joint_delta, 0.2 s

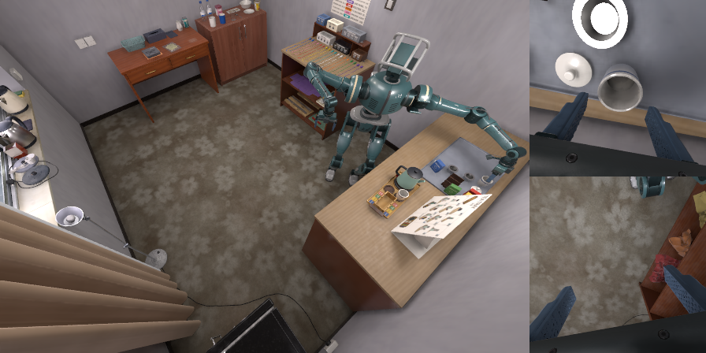R joints -7 111 12 128 109 -81 40, 325 -342 204, 0 0 -100, 0 100 0, 110. L joints 85 83 -94 47 94 -73 17, 362 752 93, 12 13 -98, -79 61 -1, 72. Torso joints 367. Base. Camera 1501 -378 1298, -51 -18 -84, -30 95 -3

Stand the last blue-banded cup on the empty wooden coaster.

L472500492507512531512500 B500500500
